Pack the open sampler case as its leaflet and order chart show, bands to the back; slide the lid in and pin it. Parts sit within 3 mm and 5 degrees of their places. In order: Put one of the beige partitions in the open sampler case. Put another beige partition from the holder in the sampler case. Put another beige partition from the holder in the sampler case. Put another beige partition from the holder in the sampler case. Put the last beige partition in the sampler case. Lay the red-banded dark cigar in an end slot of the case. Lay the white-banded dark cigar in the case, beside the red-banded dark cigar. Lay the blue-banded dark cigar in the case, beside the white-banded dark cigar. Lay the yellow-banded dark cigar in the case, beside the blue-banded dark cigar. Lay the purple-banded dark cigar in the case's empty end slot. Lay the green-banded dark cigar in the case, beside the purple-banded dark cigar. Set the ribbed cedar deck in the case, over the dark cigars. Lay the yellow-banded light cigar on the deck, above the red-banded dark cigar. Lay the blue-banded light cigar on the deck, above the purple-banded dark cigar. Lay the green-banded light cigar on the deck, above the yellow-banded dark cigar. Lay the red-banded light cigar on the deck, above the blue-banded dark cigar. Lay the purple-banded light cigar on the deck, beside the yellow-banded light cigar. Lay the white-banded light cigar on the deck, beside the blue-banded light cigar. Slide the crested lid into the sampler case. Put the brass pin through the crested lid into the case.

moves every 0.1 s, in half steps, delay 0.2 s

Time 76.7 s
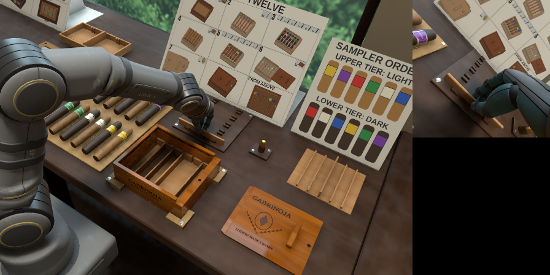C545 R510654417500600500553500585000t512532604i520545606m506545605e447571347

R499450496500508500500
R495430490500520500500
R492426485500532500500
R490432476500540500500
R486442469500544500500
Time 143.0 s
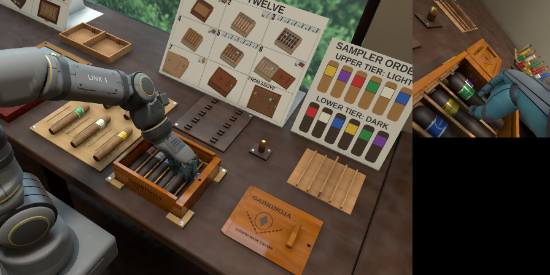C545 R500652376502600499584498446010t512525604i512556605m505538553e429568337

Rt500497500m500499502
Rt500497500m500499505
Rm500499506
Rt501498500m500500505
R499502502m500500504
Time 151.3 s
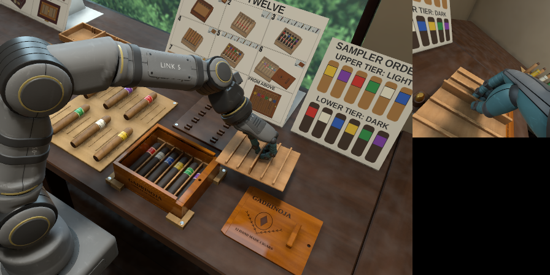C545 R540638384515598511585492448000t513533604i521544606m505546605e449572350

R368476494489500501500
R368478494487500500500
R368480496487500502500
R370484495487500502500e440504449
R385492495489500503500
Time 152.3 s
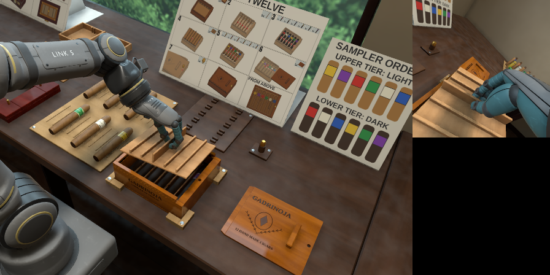C545 R493632382516599498585485450000t513533604i521544606m505546605e423570329

R499500502499500502500
hold
R501504502497502497500
R501512502495508490500
R499520502494510486500
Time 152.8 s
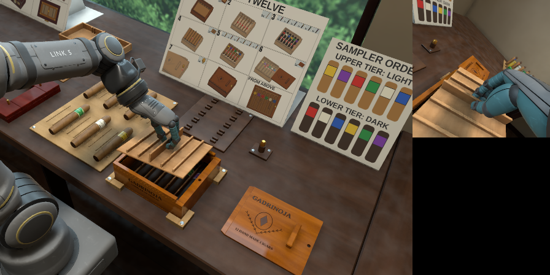C545 R492632382515599497585486450000t513533604i521544606m505546605e422570329

R499528504493508488500
R499530504496506493500
R498532506
R500530506
R501530504503502503500
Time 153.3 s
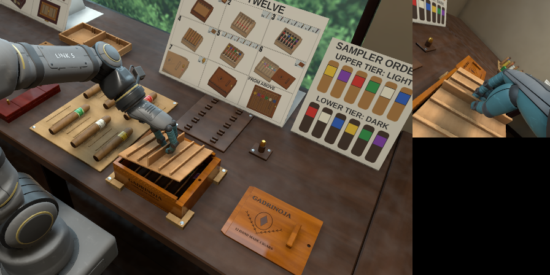C545 R492637382522597492581478446000t513533604i521544606m505546605e425569332

R504528501508502509500
R507528498517504513500
R506526495523504513500
R504524493526504505500
R502518494523502499500
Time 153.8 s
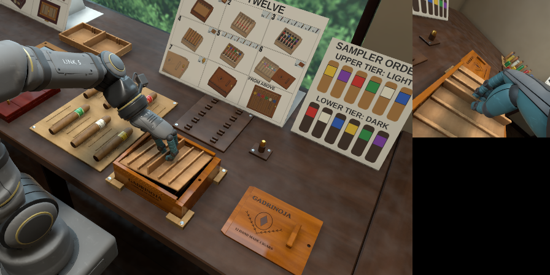C545 R492643382517598497581484444000t512533604i521544606m505545605e426569334

hold
R501504498
hold
hold
Ri498494497m500495497
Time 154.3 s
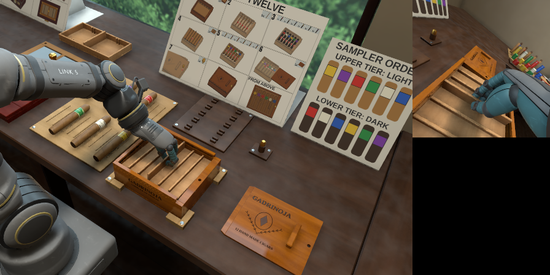C545 R492646382517598509580491441000t512533604i521544606m505545605e424569331

R500500500
R501506498504500499500
R499512498509500498500
R499518496513500498500
R499518496515500498500t502507498i499496499m500496499
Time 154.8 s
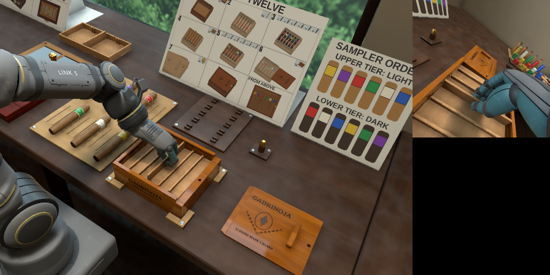C545 R492647382517598510580492441000t512533604i520544605m505545605e424569331

R501514496511498499500t501502499i500499499m500499499
Rt500499500i500500499m500501500
R502502501502498499500t500499500i500501500
Rt500498500i500502500m500502500
Rt500498500i500502500m500502500
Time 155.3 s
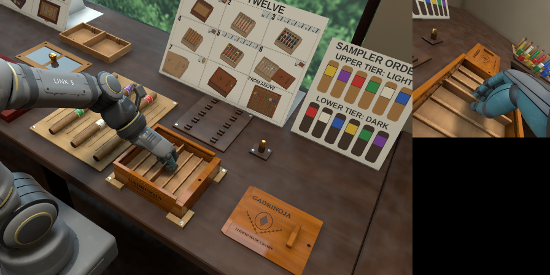C545 R491650381518597518581495441002t512531604i521545605m505547605e422570329

Rt500497500i500503500m500503500
Ri500504500m500503500
Ri500504500m500503500
R498486501498500501500
R487462502494498505500
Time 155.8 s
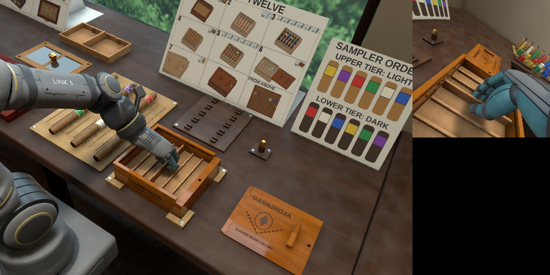C545 R491650381519597518581495441009t512528604i520549605m505550605e421570328

R468440516489496509500
R443430539480492519500t500499500
R425436557472492523500
R421448562472490525500
R435464550477492520500
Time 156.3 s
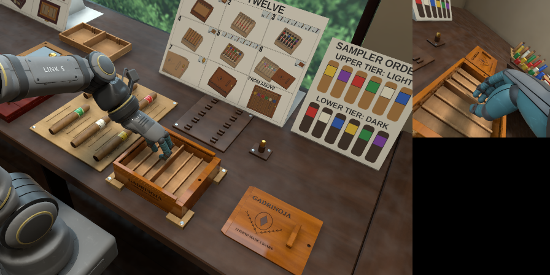C545 R485640384513599511583496444011t512527604i521551605m505551605e420570326

R462480530485496514500
hold
hold
hold
hold
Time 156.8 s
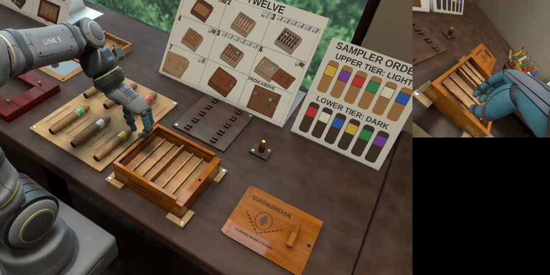C545 R475635392501600499585498447012t512527604i521551605m505552605e425569332

hold
Rt500496501i499506502m500497498
Rt500485502i499518503m499488488
Rt500472501i496529501m499485473
Rt500468498i493530497m499490466
Rt501476497i494520496m501498472
Ri496510497m501500485
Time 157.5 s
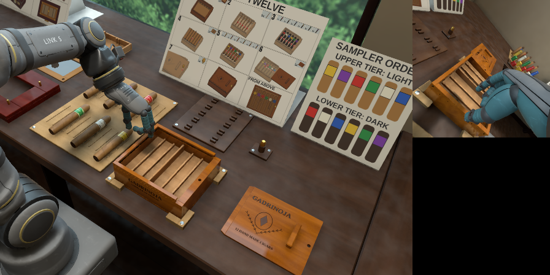C545 R475635392501600499585498447035t512508606i518574608m504537585e425569332

Rm501500493
hold
R497502503t500506501i500497501
R477510516t500512501i500492501
R454522530t500515501i500489501
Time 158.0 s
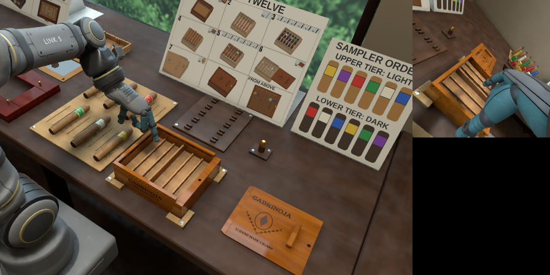C545 R475635392501600499585498447060t513490603i513589604m505537563e425569332

R431542544t500512500i500488500
R421558550t500511500i500488500
R429568544t500513500i500487500
R446566534t500513500i500487500
R469546520t500506500
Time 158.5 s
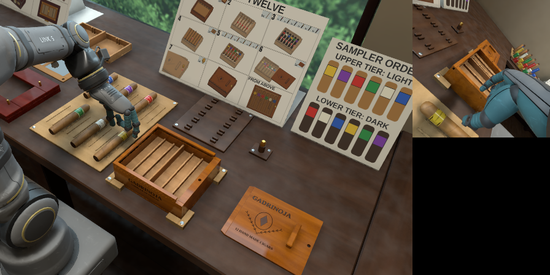C545 R463642399502600498585498447033t513509605i513571605m505537562e427569337

Rt500502499i500496499m500500499
R497508503t500499500i500499500m499500500
R500502500m500500501
Rt500503500i500496500m500500499
Rt500502500i500499500m501500500
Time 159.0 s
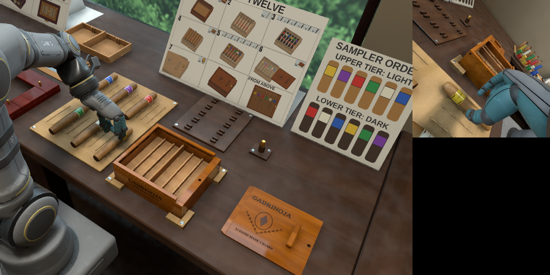C545 R458649402501600498585498447019t513517604i513561605m505537562e430569344

R502500501t500502500i500499500
Rt500506499i500495499m500500499
R502508501t500501500i500499500m499500500
R502526499t500505499i500496499
R501536496502502501500t499500500i500501500m500500501
R501538498t500504499i500497499m501500500
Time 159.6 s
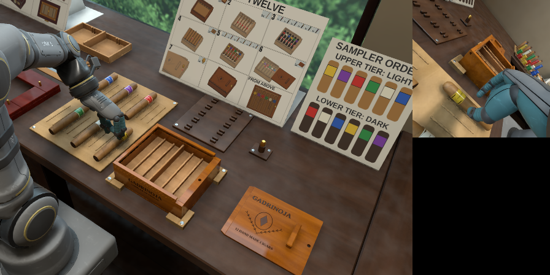C545 R458649402501600499585498447013t513522604i513557605m505537561e431569344

R501530498t499502501i499498501m500500501
R502518501500498500500t500503501
Rt500500501i500503501
Rt501502499i501498499
Rt500506498i501494498m500500498
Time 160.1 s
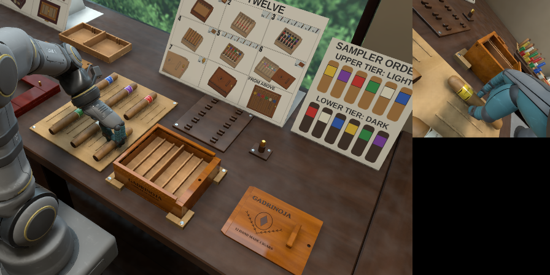C545 R458656402501600499585499447009t513524605i513556605m505536562e432569346

Rt501512497i501488497m500500497
hold
Rt501511497m500500497
R502494501
R505470497505500506500m500500497
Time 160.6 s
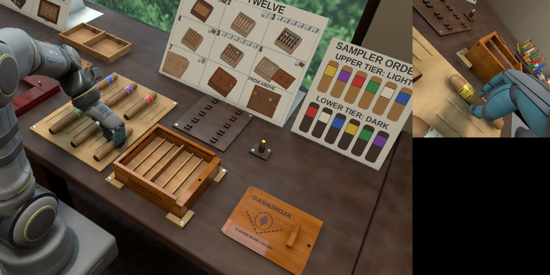C545 R458656402501600499585498447007t513526604i513554605m505537560e432569347

R512442493507500512500
R528424483514500523500
R548420472519500533500m500500497
R566428461524500538500
R578438454527500541500
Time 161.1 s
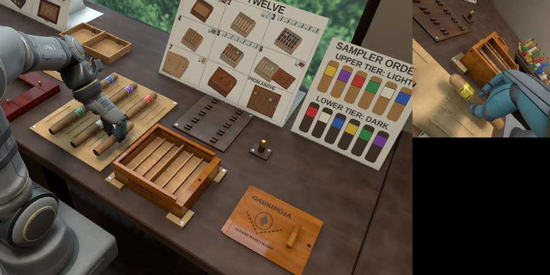C545 R459649401495600502585505447007t513526604i513555605m505537557e429569340

R588456449527500543500t500510497m500501498
R591474446527500541500
R579502452524500538500
R561524464520500531500
R535528479513500520500
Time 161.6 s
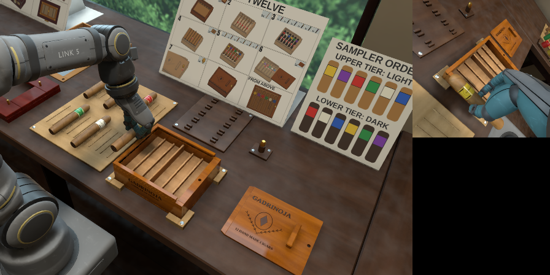C545 R473637392466592520578539451007t513527604i513555605m505537553e424569329

hold
R507506498503500503500
R502502499
hold
hold
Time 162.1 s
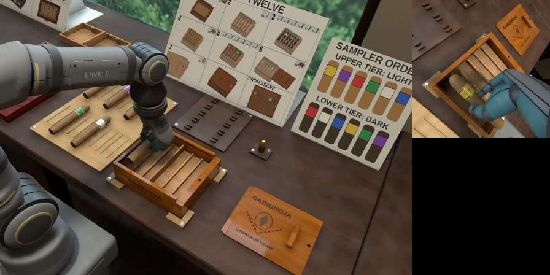C545 R481641388454584529571555456007t512527604i513555605m505538553e427569331

R498518501503500505500
R494534505503500509500
R494542505503500509500
R494536505502500507500t501507498i502492498
R497522503t500502499i500497499
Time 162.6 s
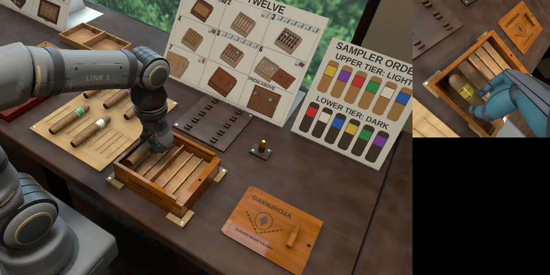C545 R480643388452582530570557457007t512527604i513555605m505538553e428569331

Rt500499500i500501500
R499504502500498500500t500499500
Rt500499500i500502500
Rt500498500i500502500
Rt500497500i500503500
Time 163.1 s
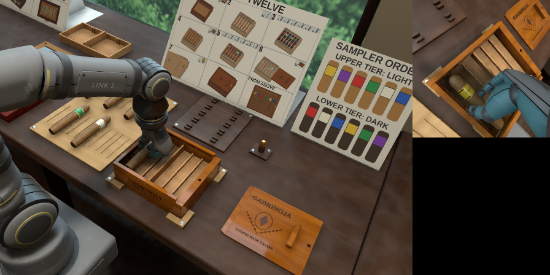C545 R479648389449581531568559457010t512525604i513556605m505538553e429569333

Ri500502500
Rt500497500i500501500
hold
Rt500496500
hold
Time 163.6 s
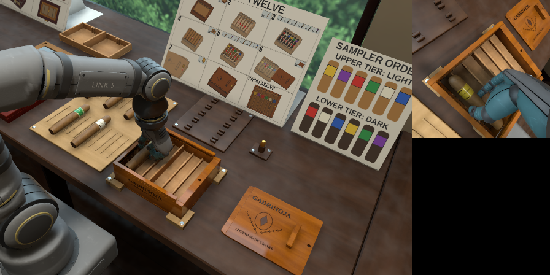C545 R479648389449581530569559458011t512524604i513558605m505538553e429569333

Rt500496501
Rt500496501
Rt500496501
hold
hold
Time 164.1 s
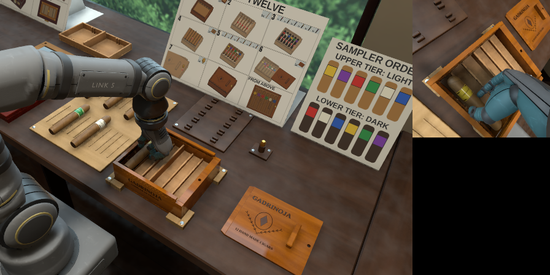C545 R479648389449581530569559458012t512523604i513558605m505538553e429569333

R500486500t501496501
R500476500
R500476500t500496501
Ri500499500
Rt500499500m500499504
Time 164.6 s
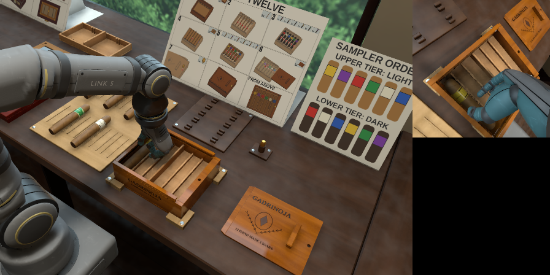C545 R479645388449581530569559458015t513521604i513559605m505538553e429569332

Ri500500501m500500505
Ri500501500m500500505
Rt500501500m500500505
hold
Rm500499503
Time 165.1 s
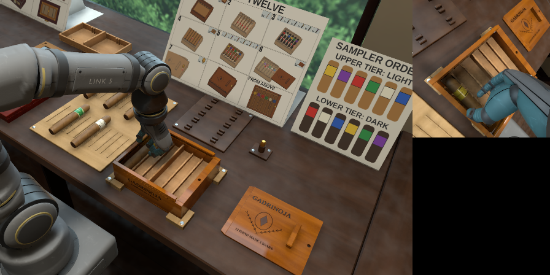C545 R479644389449581530569559458016t513519605i513559605m505537558e428569332

Rm500500502
hold
hold
Rm500500501
hold
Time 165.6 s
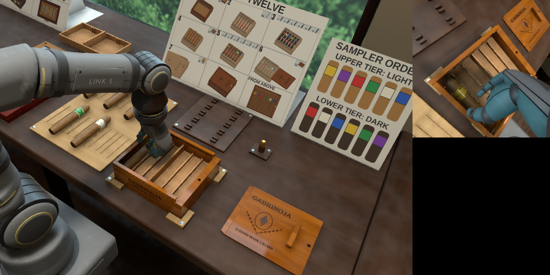C545 R479644389449581530569559458015t513520605i513559605m505536562e428569332

hold
hold
hold
hold
R492474519497500495500
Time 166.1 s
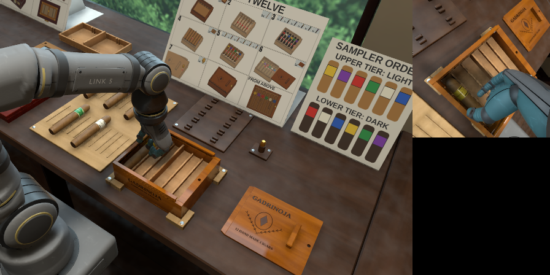C545 R479644388449581530569559458015t513520605i513559605m505536562e428569332

R480452540495500490500
R458448571491500483500
R442460598487500480500i500499500
R432478616485500475500
R428490625485500475500
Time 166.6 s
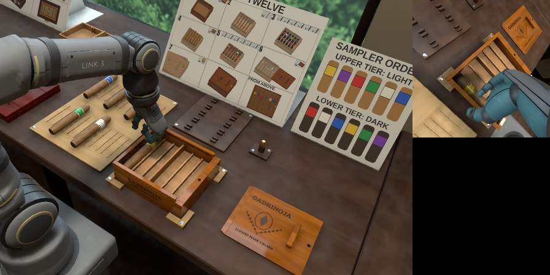C545 R475638396455585527572553456015t513520605i513559605m505536562e428569332

R425498626485500475500
R423504627486500475500
R423508627487500473500
R423514625487500473500
R425518626485500473500
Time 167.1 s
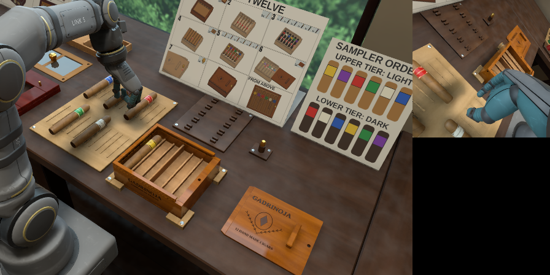C545 R461637420471594516580533450015t513520605i513559605m505536562e434569346

R426524624485500475500
R426530624485500473500
R428538618487500473500
R439548601488500476500
R452554578489502480500
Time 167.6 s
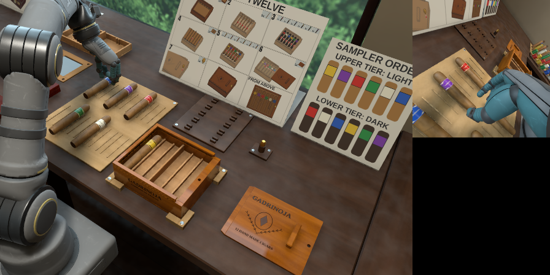C545 R446641446490599505585511448015t513520605i513559605m505536562e437581375

R472542546494500486500
hold
hold
hold
hold
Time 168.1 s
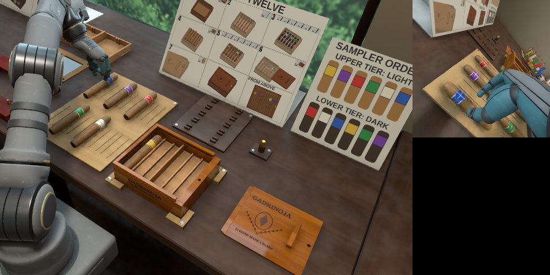C545 R438649458502600499585498448015t513520605i513559605m505536562e429601393

hold
R502498501
hold
hold
hold
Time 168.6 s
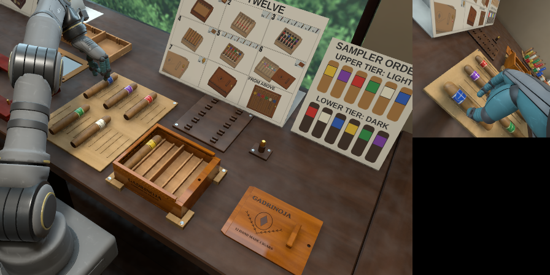C545 R438649459502600499585498448015t513520605i513559605m505536562e428601393

R502502499
R502516494499502502500
R502532492
R502538492
R503534497500502500500t500503500i500498500
